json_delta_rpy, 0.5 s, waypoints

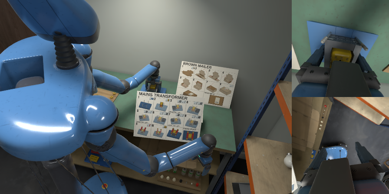R 590 -241 891, 0 0 -100, 0 -100 0, 94. L 611 460 910, 0 0 -100, -81 58 0, 94. Base. Camera 34 -693 1936, 31 69 -65, 92 -38 4

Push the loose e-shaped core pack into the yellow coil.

{"left": {"position": {"x": 0.0, "y": -0.1, "z": -6.4}, "rotation": {"roll": 0.0, "pitch": -0.2, "yaw": 0.2}, "grip": 0.57}, "base": {"forward": -0.2, "left": 0.2, "turn_left": 0.0}}
